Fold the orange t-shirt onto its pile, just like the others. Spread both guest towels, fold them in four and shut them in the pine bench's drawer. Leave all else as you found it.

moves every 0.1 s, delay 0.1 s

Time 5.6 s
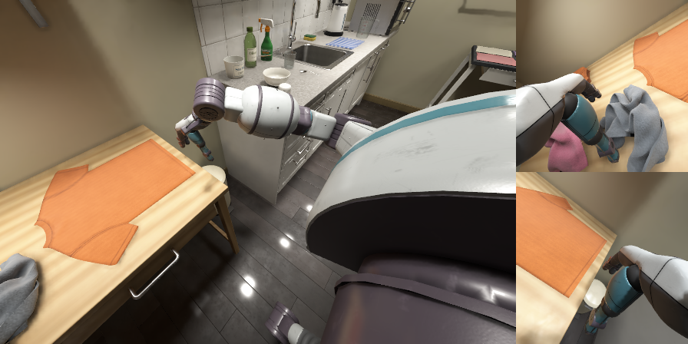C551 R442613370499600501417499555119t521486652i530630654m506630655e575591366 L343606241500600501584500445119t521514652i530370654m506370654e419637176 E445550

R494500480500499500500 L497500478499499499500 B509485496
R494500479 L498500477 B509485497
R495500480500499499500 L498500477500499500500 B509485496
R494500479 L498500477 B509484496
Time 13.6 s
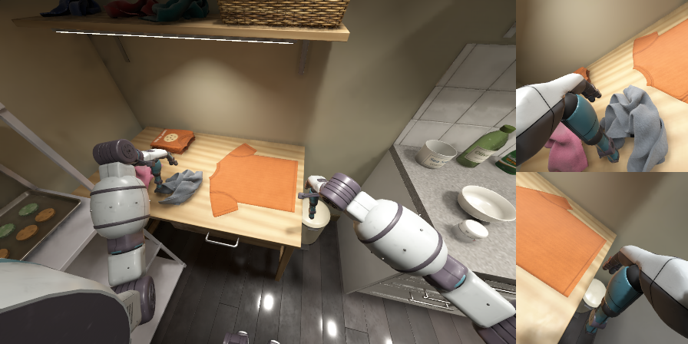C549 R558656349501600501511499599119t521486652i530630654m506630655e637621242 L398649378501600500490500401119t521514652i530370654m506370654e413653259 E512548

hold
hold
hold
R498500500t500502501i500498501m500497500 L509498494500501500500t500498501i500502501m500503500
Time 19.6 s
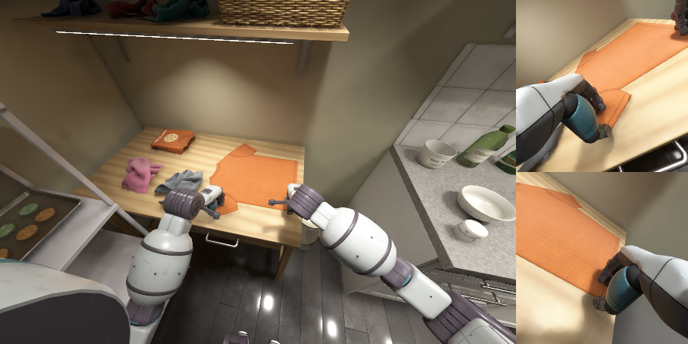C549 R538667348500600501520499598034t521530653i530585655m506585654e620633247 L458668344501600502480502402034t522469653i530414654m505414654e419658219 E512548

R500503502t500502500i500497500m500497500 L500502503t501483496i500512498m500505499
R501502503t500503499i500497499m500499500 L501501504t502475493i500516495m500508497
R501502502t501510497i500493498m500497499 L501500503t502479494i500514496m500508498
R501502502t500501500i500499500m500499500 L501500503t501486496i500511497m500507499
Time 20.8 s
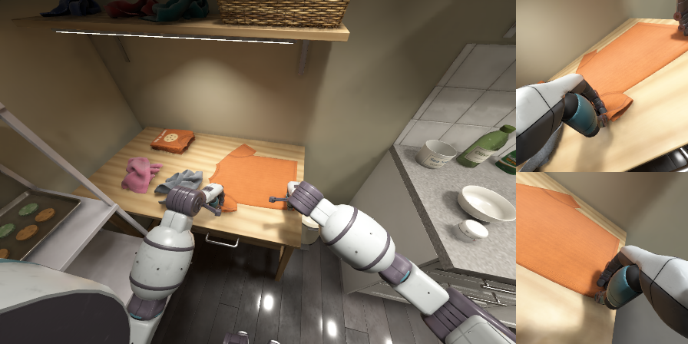C549 R539667351500600501520499598011t522542653i529573654m506574654e620633249 L459668347501600502480502402000t522448649i529430653m506431651e419658221 E512548

R500502502t502522492i500486495m500493497 L500501503m500502500
R501501502t503525490i500484494m500492497 L501501502t502483494i499516495m500503500
Rt502521491i500486494 Li499516494
Rm500495498 Lt502482493i499517494m500503499
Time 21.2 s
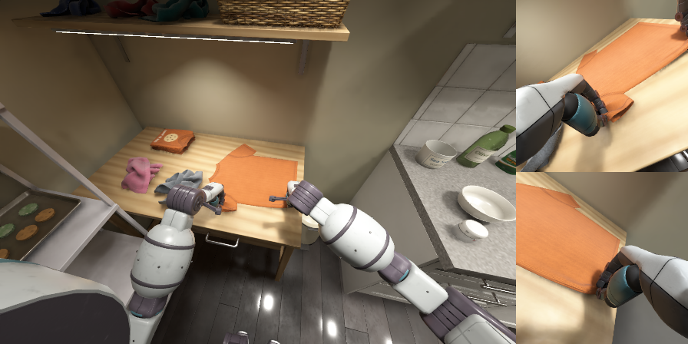C549 R539668352500600500520500598000t522551651i530568653m506568652e620632249 L459668348501600502480502402000t522448650i530431654m506433652e419658222 E512548

Lt503481492m501504498
Ri499485494 L500501501i499518493
Rt503520492 Lt503480492
Rm501495498 L500500500m500504499
R500498501 L500497501
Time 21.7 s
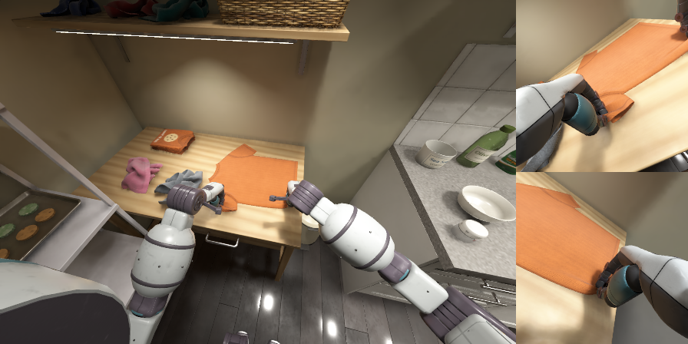C549 R539668352500600500520500598000t522552651i531567653m506567652e620632249 L459668348501600502480502402000t522448651i529431654m507434652e419658223 E512548

R500495501 L500492502
R500493502 L500489503t503479491i500519492m500505498
R500494501 L500488502
R500494501 L500489501
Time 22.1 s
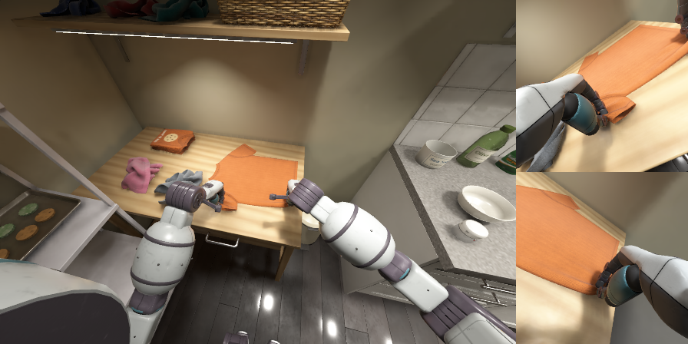C549 R539666352500600500520500598000t522553651i531567653m506567652e620632250 L459665349501600502480502402000t522448651i530432654m506434652e419658224 E512548

R500494501 L501489502
R501495501
L500498501
hold
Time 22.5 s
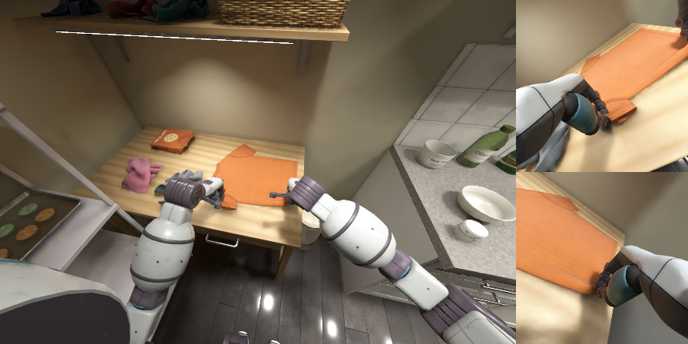C549 R539664353500600500520500598000t522553651i531567653m506567652e620632251 L459661350501600502480502402000t522448651i531432654m506435652e419659227 E512548

hold
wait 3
R500498502498500500500 L501492504498500501500
R500496504496500501500 L502483508496500501500
R501495506494500501500 L502479512495500501500
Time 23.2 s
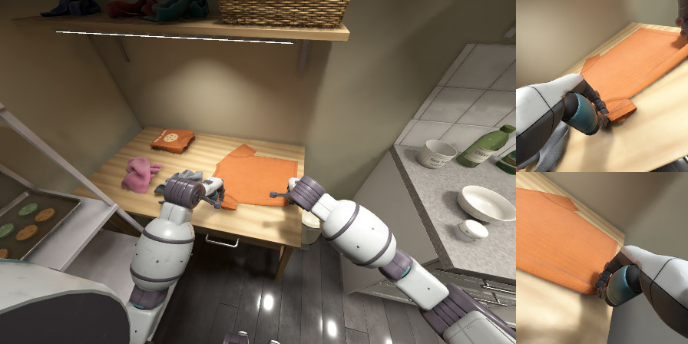C549 R539663353500600499520501598000t522553651i531567653m506567652e619632251 L459660350500600501480501402000t522448651i531432654m506435652e419659229 E512548

R502497506493500501500 L503482513495500501500
R501496506494500501500 L503483514495500501500
R501495506494500501500e498494513 L504483515495500501500
R501496507494500502500e498494513 L504484517494500501500
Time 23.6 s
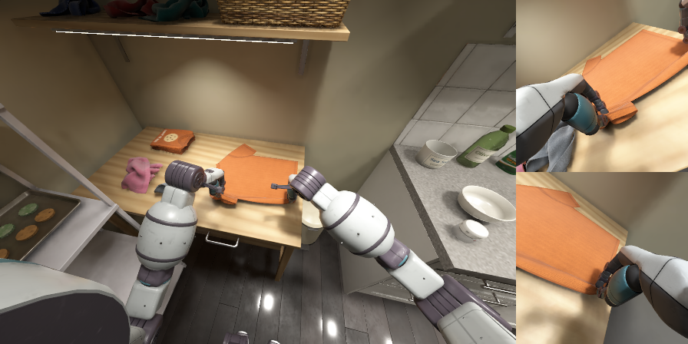C549 R540661355498600491520509598000t522553651i531567653m506567652e618630256 L460652354499600495480494402000t522448651i531432654m506435652e420658243 E512548

R502496508493500502500 L504485520494500501500
R502497509493500501500 L504486523494500501500
R502497509493500501500 L505487524494500501500
R502498509493500501500 L505490525495500501500
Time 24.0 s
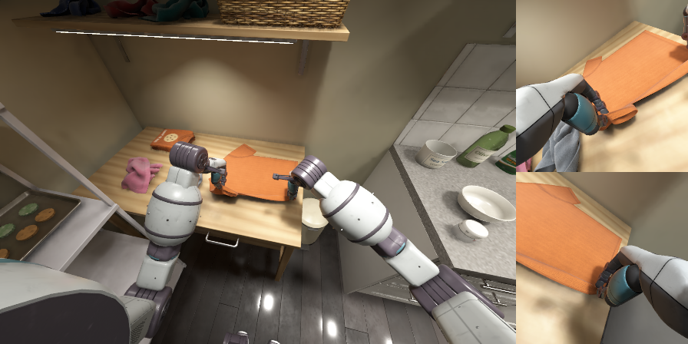C549 R540660357496599483519517597000t522553651i531567653m506567652e617628261 L461647361498599487480487403000t522448651i531432654m506435652e423655259 E512548

R502498509493500502500 L505494525495500501500
R502500509493500502500 L505498525494500502500
R502501509493501502500 L505500525494500502500
R502501510493500501500 L506502526494500501500
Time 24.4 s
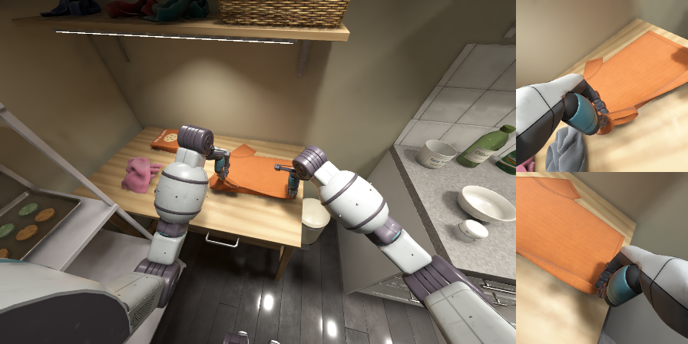C549 R541659360494596472519528594000t522553651i531567653m506567652e614626266 L463643372496597478480478404000t522448651i531432654m506435652e426651274 E512548

R502501510493500501500 L505503526494500501500
R502502510493500501500 L505504526494500501500
R502502509493500502500 L505505525494500501500
R502503508493500502500 L506508524495500501500
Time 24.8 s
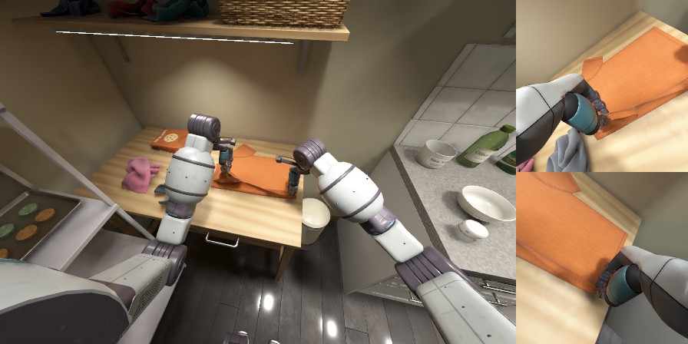C549 R541660364492592463519538591000t522553651i531567653m506567652e611625272 L465644382494595469481469407000t522448651i531432654m506435652e429646286 E512548

R502503507493500501500t503520492 L505510523495500501500
R501503507494500501500 L505513522495500502500
R501503507494500501500i498485494m500494498 L504514522495500501500
R501505506494500501500 L504517520495500501500
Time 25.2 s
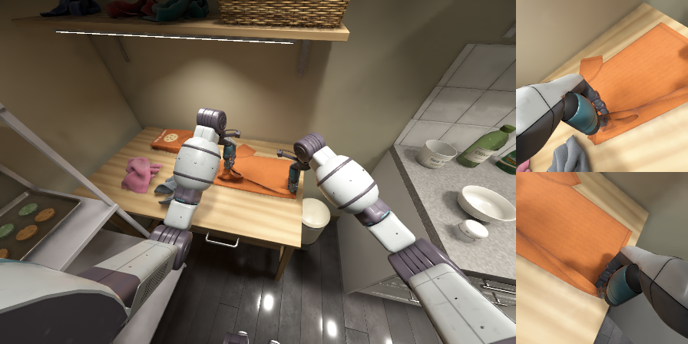C549 R542661367490588454518547586000t521553651i531567653m506568652e607623276 L467648391492592461481460410000t522448651i531432654m506435652e433641295 E512548

R502505505494500501500t503520491 L504516519496500501500
R501504505495500501500i498484494 L503515516497500501500
R501503505495500501500m501494498 L503513514497500501500
R501504504496500501500t504521491 L502513512497500501500
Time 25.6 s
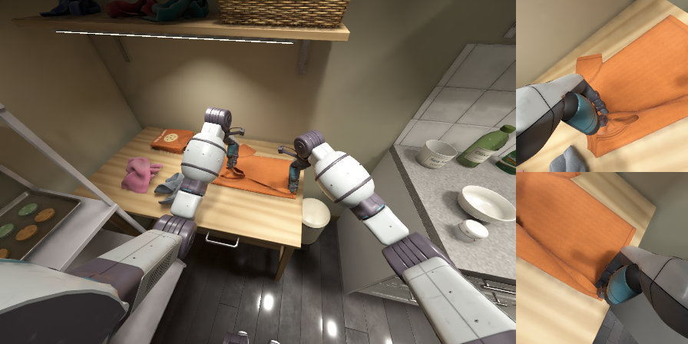C549 R542662368489584447517554582000t521553651i530567653m506567653e605622280 L469654398491589455482454413000t522448651i531432654m506435652e436637301 E512548

R501504503496500501500i500484493m500493497 L502512511498500501500
R501504503496500501500t504522491m500493497 L502513510498500500500
R500502503496500501500 L502512509498500500500
R501502503496500501500 L502512507498500501500
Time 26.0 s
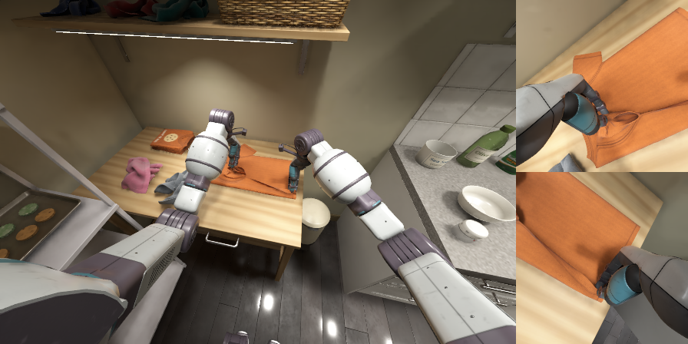C549 R542664369488580442516559579000t521553651i530566654m506567653e602621282 L470659402490587451483450415000t522448651i531432654m506435652e438634305 E512548

R500503502496500501500i498484493 L501511505498500501500
R501502501m501492497 L501507503
hold
hold
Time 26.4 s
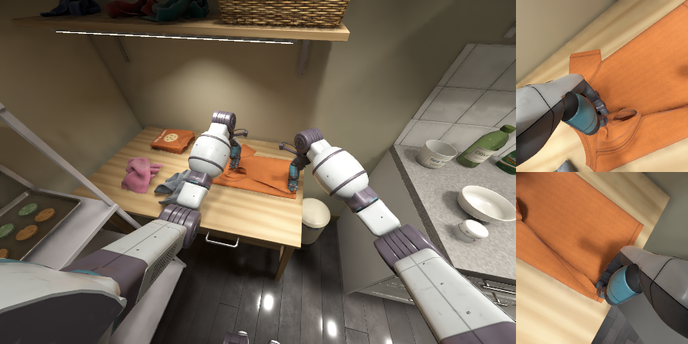C549 R542665370487577437515564575000t521553651i529566654m506567653e600620284 L470664405489585448483447417000t522448651i531432654m506435652e439632307 E512548

Ri500483493
hold
hold
Rt503523490
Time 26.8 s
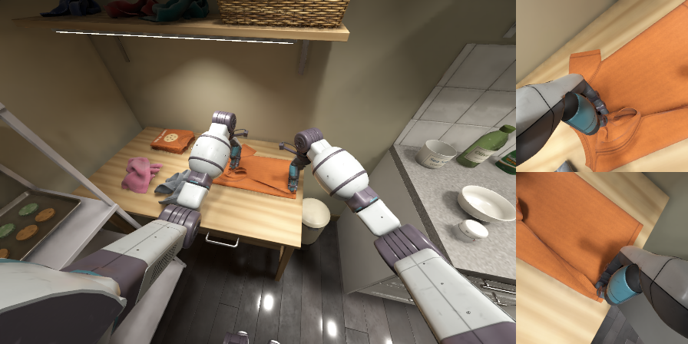C549 R543664370487577437515564575000t522553652i531566654m506567654e601621284 L470664405489585449483447417000t522448651i531432654m506435652e439632307 E512548

hold
L500500500
hold
Rt502517493i498487494m500494497 Lt502484494i498515494m500502499
Rt501505498i499496498m500499499 Lt500495499i498506498m500498501
Rt500494501i499504500m500504500 Lt500505502i499499500m500495502
Rt500492502i499505501m500504501 Lt500507502i499498500m500495502
Rt500490502i499506501m500504501 Lt500508503i500498500m500496502
Rt500495501 Lt500505501
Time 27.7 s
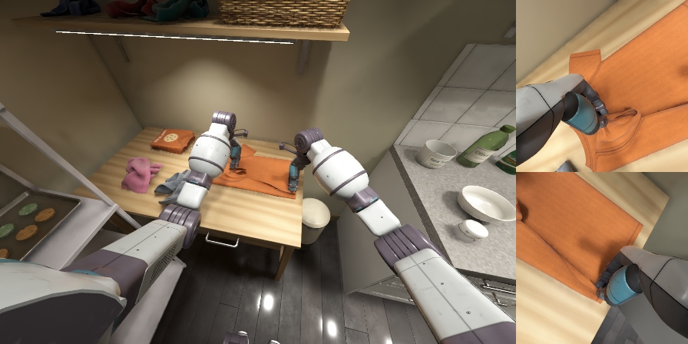C549 R543665370487577437515564575000t521549652i530568654m506569654e601621284 L470664405489585449483447417000t521451652i530431654m506431654e439632307 E512548

R500499501t500496500i500503500m500503500 L500499501t500504500i500496500m500497500
Rt500499500i500501500m500501500 Lt500499500i500500499m500500499
R500498502t500496500i500504500m500504500 L500498501t500502500i500497500m500497500
R500498501t500499500i500501500m500501500 L500499501t500501500i500499500m500499500
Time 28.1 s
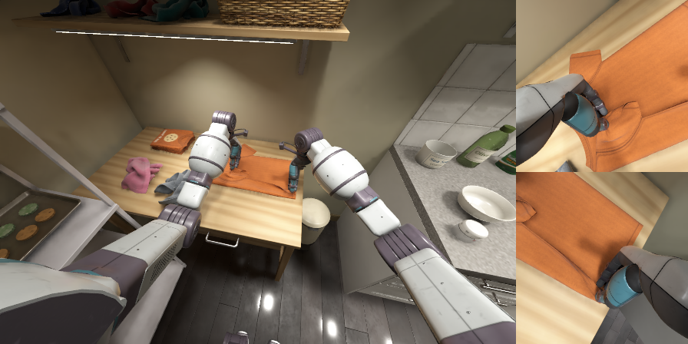C549 R543664371487577437515564575009t521543653i530572655m506573654e600620285 L470663405489585449483447417009t521457653i530428654m506428654e439632308 E512548

R500497502t500496500i500504500m500504500 L501498501t500505499i500495500m500495500
R500497502t500499500i500501500m500501500 L501498501t500501500i500499500m500499500
R501496503502500499500t500496500i500504500m500504500 L501496502501500500500t500503500i500497500m500497500
R501495505504500499500t500499500i500501500m500501500 L500495505503500499500
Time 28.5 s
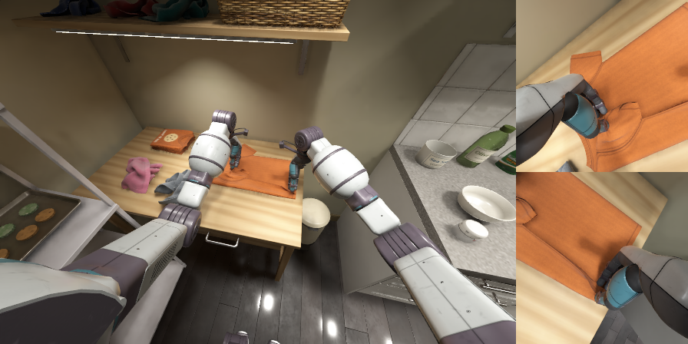C549 R543663371487577437515564575015t521540653i530576655m506576654e600620285 L471663406489585449483447417014t521459653i530425654m506424654e440632308 E512548

R502493508506500499500t500496500i500504500m500504500 L501492507505500499500t500505500i500495500m500495500
R502491511507500499500t500499500i500501500m500501500 L502491509506500499500t500501500i500499500m500499500
R503490513507500498500t500496500i500504500m500504500 L503490512506500499500t500503500i500497500m500497500
R503490514507500498500t500494500i500506500m500506500e505492504 L503491513506500498500t501506500i500495500m500495500
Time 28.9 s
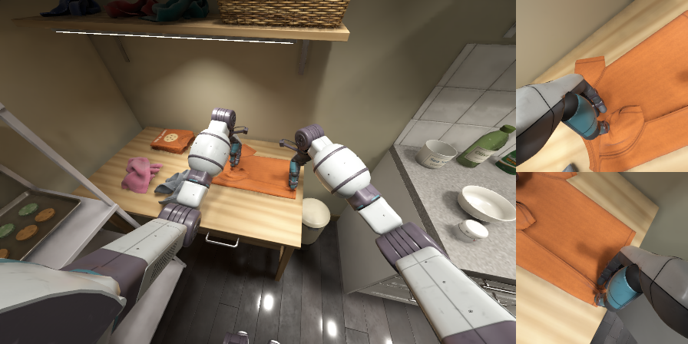C549 R543661375488581443516558580021t521537653i530579655m506579654e601619285 L471660409490588454482453414021t521463653i530421654m506421655e439632308 E512548

R503491513508500498500t500493500i500507500m500507500 L503491513507500498500t500507500i500493500m500493500
R503491513510500498500 L502490512509500498500
R502491512512500498500i500502500m500502500 L502490512511500498500
R502491512512500498500 L502490513511500498500
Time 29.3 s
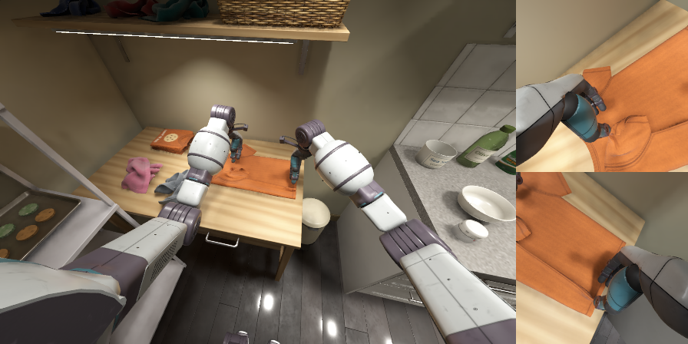C549 R545657381490588453518548586034t521531653i530585655m506586654e604617286 L472656414492592462481462410033t521469653i530415654m506415655e439631308 E512548

R503491513512500498500 L503490514510500498500
R504491515512500498500 L503490515510500498500
R504491516513500497500 L504492516510500498500
R503491515512500497500 L504491516511500498500
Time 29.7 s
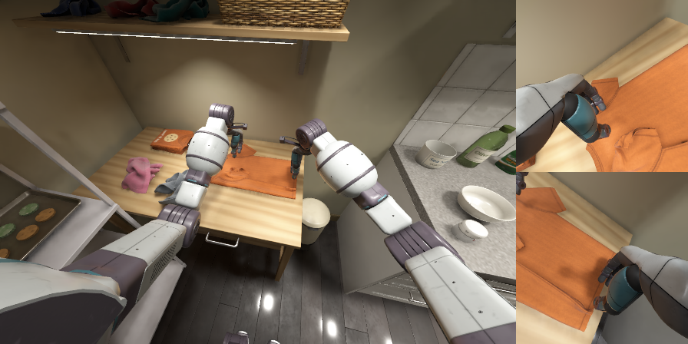C549 R546654386493594466519535592035t521530653i530586655m506586654e606617284 L473653420495597474481474405034t521469653i530414654m506414655e439632307 E512548

R501494510508500498500 L503493511508500498500
R501497505504500500500 L501497505
L500500501
hold
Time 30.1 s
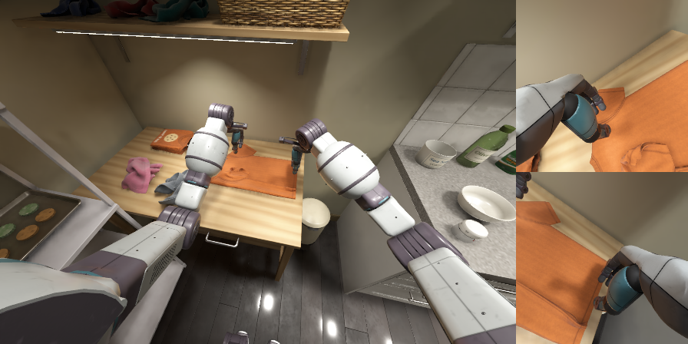C549 R547651392496598479520521596035t521530653i530586655m506586654e607617284 L475650426497599486480486403034t521469653i530414654m506414655e439633307 E512548

hold
R502502510503500499500 L502502511502500500500
R504503521506500498500 L505504522504500499500
R505505527507500498500 L507505528505500499500e502491511
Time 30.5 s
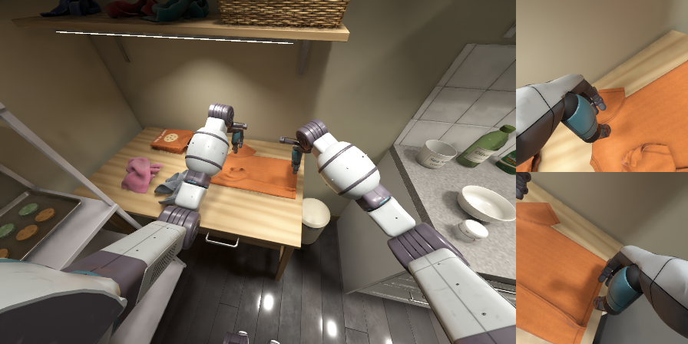C549 R547651393496598481520519596035t521530653i530586655m506586654e607617284 L475650427497599487480487403034t521469653i530414654m506414655e439633307 E512548

R504505526507500499500 L507507527506500499500e494490510
R504507522508500499500 L505507525506500499500e494492508
R504505520508500499500 L504506522506500498500
R504507516508500498500 L504507518506500498500
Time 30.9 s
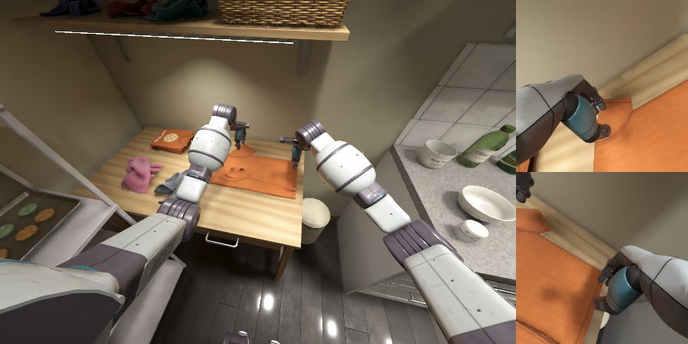C549 R549653404498600491520510598035t521530653i530586655m506586654e605616285 L478652438498600494480494402034t521469653i530414654m506414655e439628311 E512548

R503507515508500498500 L504507517506500499500
R502507514e499499501 L504507516
R502507513 L503508515502500500500
R503507512 L503508513
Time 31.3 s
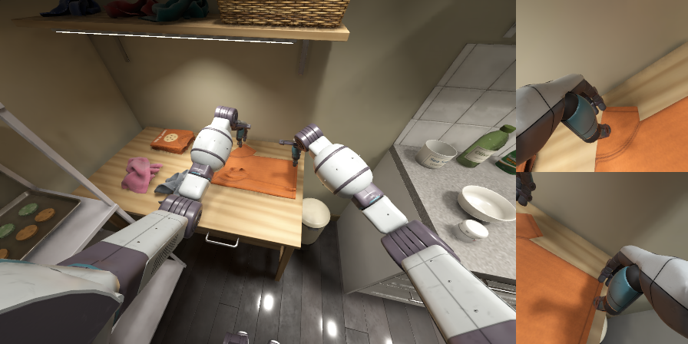C549 R551656410500600500520500598035t521530653i530586655m506586654e604617286 L479655445500600501480501402034t521469653i530414654m506414655e441626314 E512548

R502508511 L503509512
R502508510 L503509511
R502508509 L502509510
R502509506 L502510508e500495504
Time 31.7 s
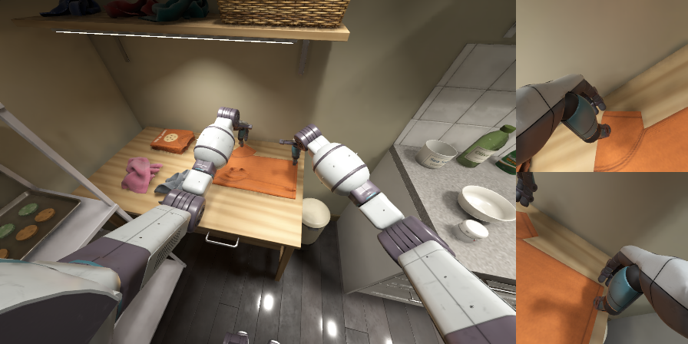C549 R552659415500600500520500598035t521530653i530586655m506586654e602616288 L481659451500600501480501402034t521469653i530414654m506414655e443623317 E512548

R501509505 L501510506e497495504
R500505503 L500506504e496497502
R500502501 Le498499500
hold
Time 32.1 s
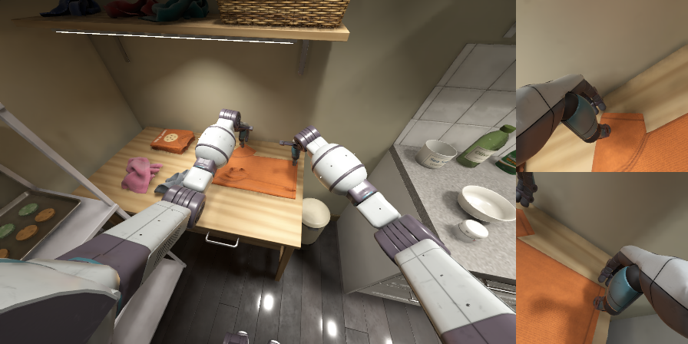C549 R552662417500600500520500598035t521530653i530586655m506586654e600616289 L481662453500600501480501402034t521469653i530414654m506414655e443621318 E512548

hold
hold
R500505500 L500506499
R500509499 L500511499
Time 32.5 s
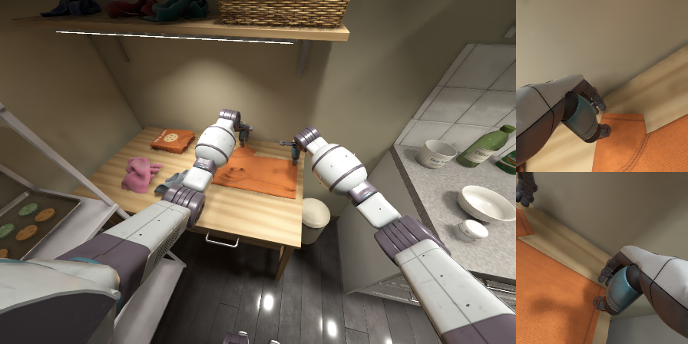C549 R552662417500600500520500598035t521530653i530586655m506586654e600616289 L481662453500600502480502402034t521469653i530414654m506414655e443621319 E512548

R499511499 L501512498
R499508500 L501509499
R500506500 L500506500
R500506500 L499506500
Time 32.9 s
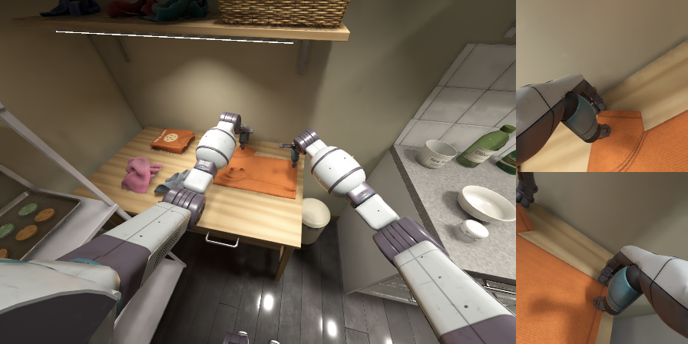C549 R552665417500600500520500598035t521530653i530586655m506586654e600617288 L481666453500600501480501402034t521469653i530414654m506414655e443622317 E512548

R500505500 L500504500
R500503500 L500503500
Rt501500500 Lt501501500
L500503500
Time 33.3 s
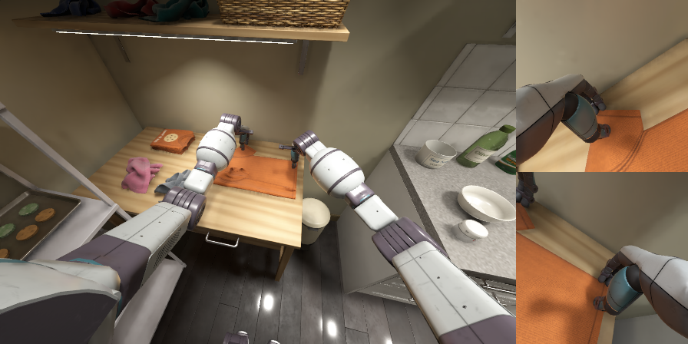C549 R552667417500600500520500598035t521530653i530586655m506586654e599618288 L481667453500600501480501402034t521469653i530414654m506414655e443622318 E512548

hold
L500503500
hold
R500502500 Lt501499500i500502500m500502500
R500502499t501506499i500496499m500498499 L500502499t501496499m500502499
R500502498t502514497i500491498m500495499 L499502498t502487497i500508498m500505498
R499502498t502523494i500485496m500493498 L499502498t502478494i500513496m500507497
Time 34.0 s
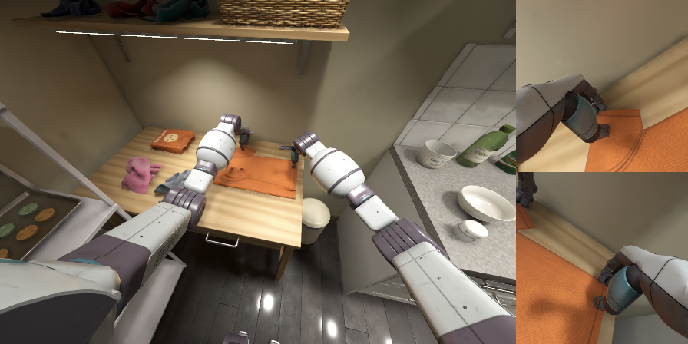C549 R552667417500600500520500598031t521533653i530584654m506585654e599618288 L481667453500600501480501402030t521467652i530416654m506416654e443622318 E512548

R499501498t502524493i500485496m500492498 L499501498t502476493i500515496m500508498
R499500498i500489497m500493498 L500500498m500506499
R500500498t501509497i500493498m500494499 L500499498t501491497i500507498m500505499
R500500498t501508498i500492498m500495500 L500500498t501491498i499508498m500505500
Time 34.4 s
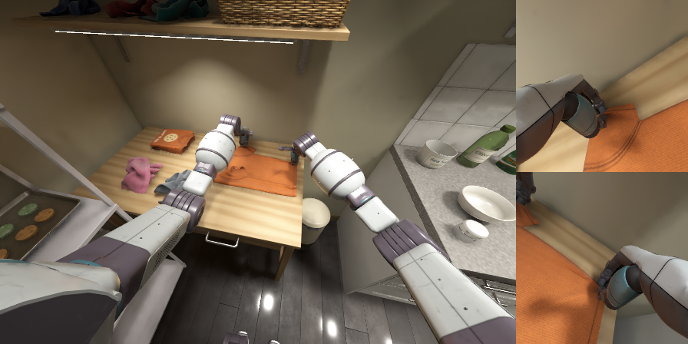C549 R552667416500600500520500598000t523553647i530571651m506576651e600618287 L481668451500600501480501402000t523447647i530428651m506425652e443624316 E512548

R500500497t501509497i499491498m500496500 L499500497i499509498
R499500497t501510497i499489497m500496500 L499501497t501490497i499511497m500504500
R499501497t501511496i499488496m500496499 Lt502488496i500513496m500505499
Ri500488496m500496499 L500501498
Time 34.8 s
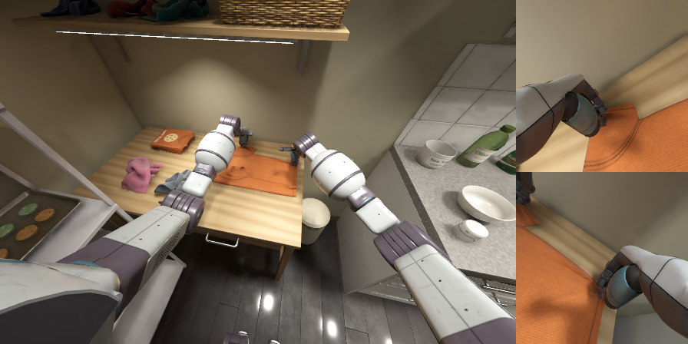C549 R551667415500600500520500598000t523554648i529571652m506571652e600619286 L481668450500600502480501402000t522446648i529428653m506430652e442625316 E512548

R500501498t501513495i500487495m500496499 L500500497t502487495i500514495m501504499
R500501497i500486495 L499501497t501486495
R500501497t502514495 L499500498i499515495
R500501497m501497499 L500500498m500503499
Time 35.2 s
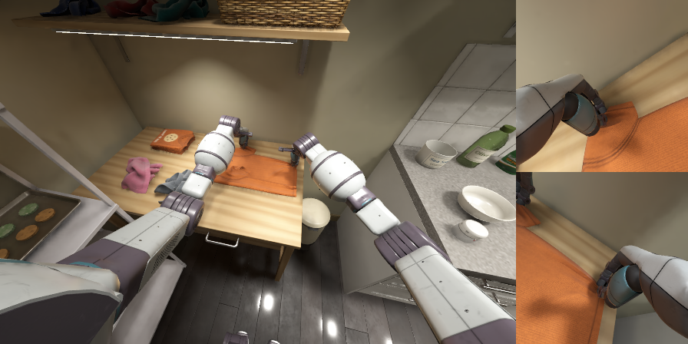C549 R551668414500600500520500598000t523555649i529571653m506568651e601619285 L481668450500600501480501402000t523446649i530428653m506432651e442625315 E512548

Ri500485495 L500500498t502485494i500516495m500504499
R500501499t502514494m501496499 Li500516494
Rt501515494m500496499 Lt502484493i500516494m500504499
Ri499485494m500496499 Lt502483493i499516494m500504499
Rt501516494i499484494
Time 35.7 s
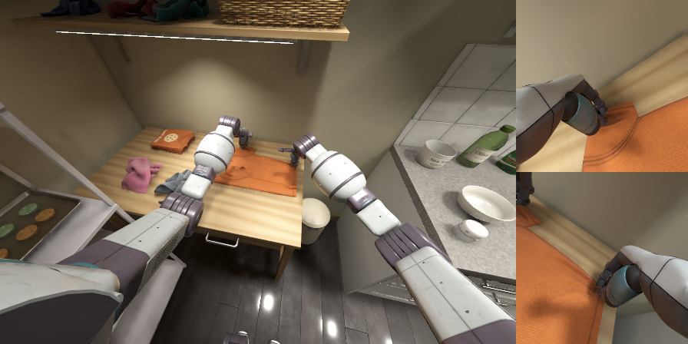C549 R551667413500600500520500598000t523555649i530570654m506568652e601620285 L480668449500600501480501402000t523447650i530429654m506433652e441626314 E512548

Rm500495498
R500500500t502516493 L500498500t502482493i499517494m500504499
R500498499t502517493i499483493 L500494499m500504498
R500495498m500495498 L499490498i499517493m500505498
R500493498 L499489497t502481492i499518493
R499492498 L499489497
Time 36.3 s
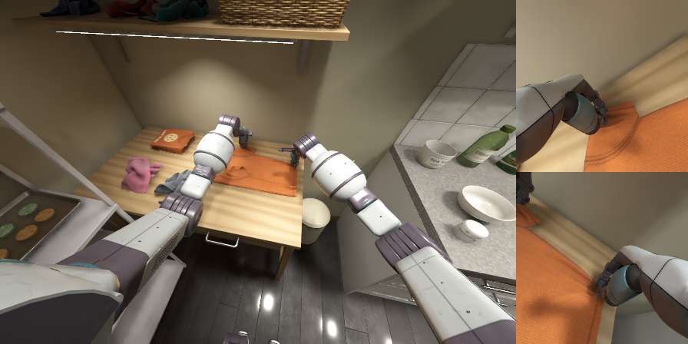C549 R551667413500600500520500598000t523555650i530570654m506567652e601619285 L480666448500600501480501402000t523447651i530429654m506434652e441626314 E512548

R499492498t502517492 L499489497m501505498
R499495499 L499491498t502480492
R500498500
R500500500
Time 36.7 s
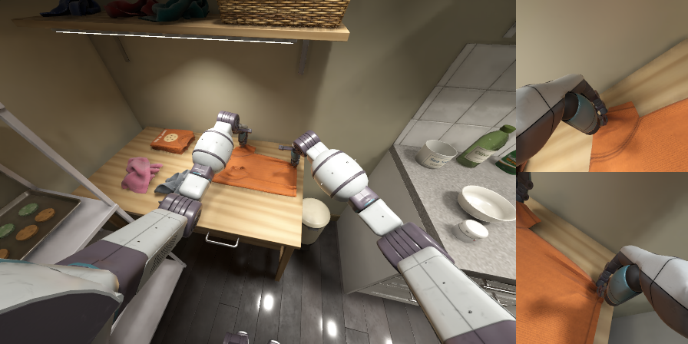C549 R551663412500600500520500598000t523555650i530570654m506566652e602619285 L480661447500600502480502402000t523447651i530429654m506434653e440626314 E512548

Li499519492m500506497
hold
hold
R500498499502500500500 L499492497502500499500
R499496498505500499500e506501494 L498484494503500499500
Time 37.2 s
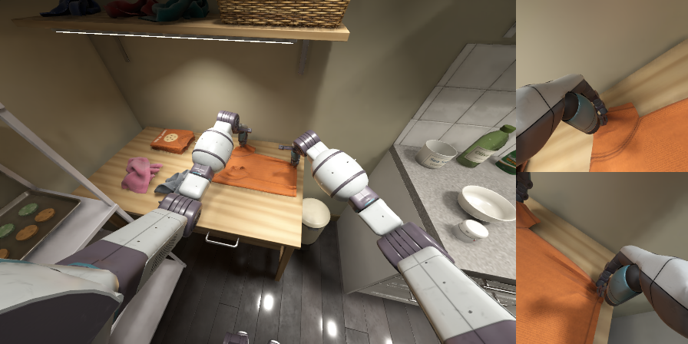C549 R551663412500600500520500598000t523555650i530570654m506566652e602619285 L480661447500600502480502402000t523446651i529429655m506434653e440626314 E512548

R499494496506500499500 L497479490503500499500
R499494495506500499500 L497480488503500500500
R499497495505500499500 L497483487503500500500
R499498496506501499500 L497486487503500499500
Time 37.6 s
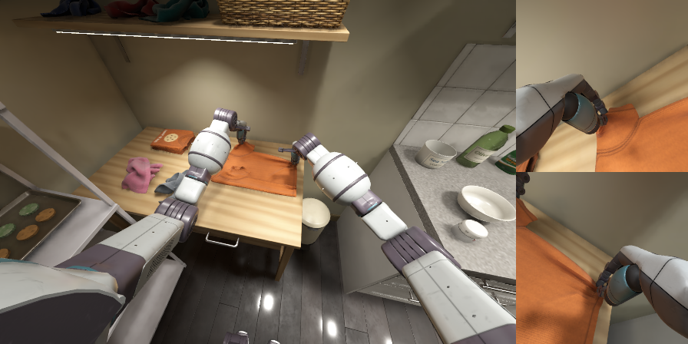C549 R551661411501600507520493598000t523555650i530570654m506566652e605620282 L479654444501600506480506402000t523446651i529429655m506434653e437629311 E512548

R499497496506500499500 L496485485504500499500
R499497494507500498500 L495486482505500499500
R498498492507500498500 L495486478506500499500
R498498491507500498500 L495487476506500498500
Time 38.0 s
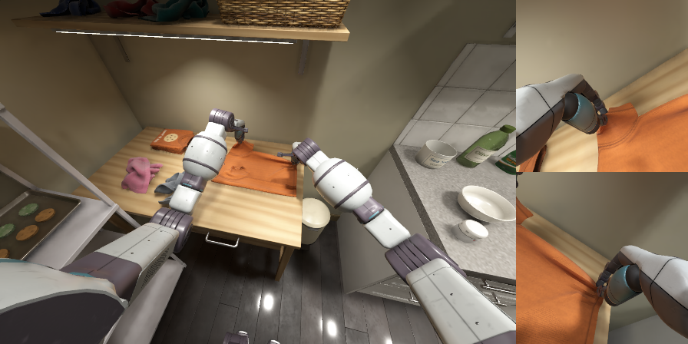C549 R550660409504598517520482596000t523556650i530570654m506566652e606622278 L477647437502599513480513403000t523446651i529429655m506434653e433634305 E512548

R499498491507500499500 L495490475506500498500
R498500490507500499500 L495495475506500499500
R498500491508500499500 L495498474506500499500
R498501491508500498500e505507486 L495500474507500499500
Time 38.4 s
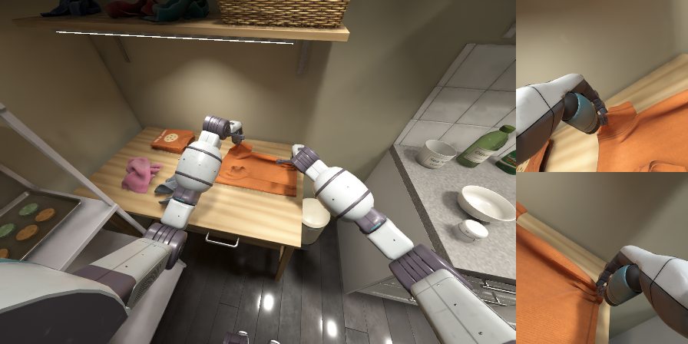C549 R550659407505597526520474595000t523556650i530570654m506566652e609626273 L475643429504598521481522404000t523446651i529429655m506434653e428640295 E512548

R498502491507500498500 L495503474507500498500
R498502491507500498500 L495505474507501498500
R498503491507500499500 L495506475507501498500
R498502492508500499500 L494506476507500499500
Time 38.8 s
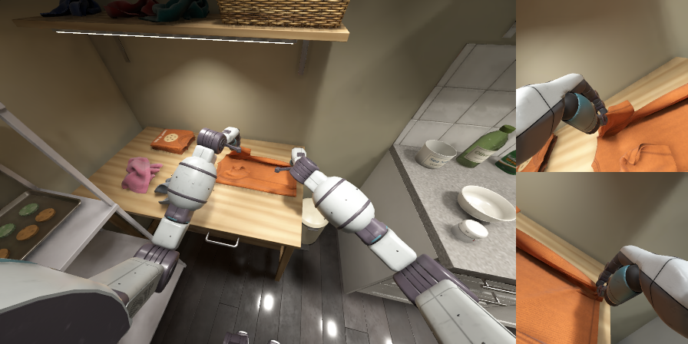C549 R549660403507593537518463591000t523556650i530570654m506566652e610629267 L473644417507594532481533408000t522446651i529429655m506434653e423647281 E512548

R499503492507501499500 L495508476507500499500
R499504493507500498500 L496510477507500499500
R499505494507500498500 L496514478507500498500
R499505494507500498500 L496516479507500498500
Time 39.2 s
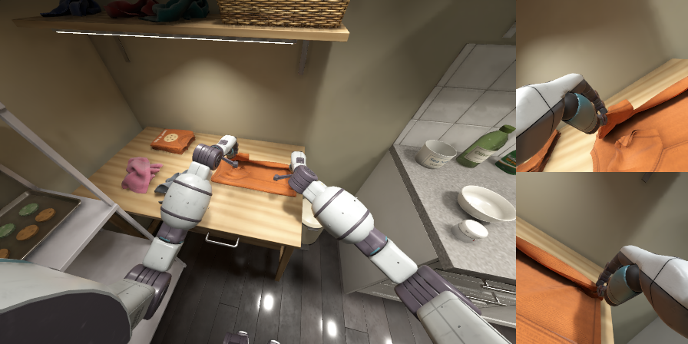C549 R549661400509588546518453587000t523556650i530570654m506566652e610633261 L471647408508591542482542411000t522446651i529429655m506434653e420652267 E512548

R499505494506500499500 L496518481507500498500
R499505495506500499500t502516493e500506490 L497516483507500499500
R499504496506500499500e500505491 L497515485506500499500
R499505496505500499500 L497515486505500499500
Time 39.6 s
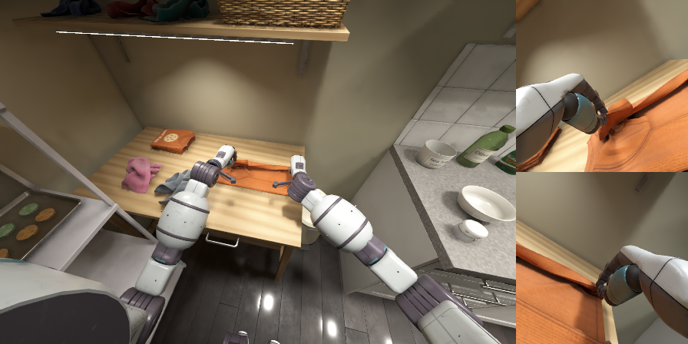C549 R548662398511584553517446582000t523556650i530570654m506566652e610636256 L470653401510586550483551416000t522446651i529429655m506434653e418656252 E512548

R499503496504500499500 L497513487504500499500
R499504496504500499500 L497513488504500499500
R499503497505500499500m501495498 L498512489504500499500
R499503497505500499500 L499513490504500499500
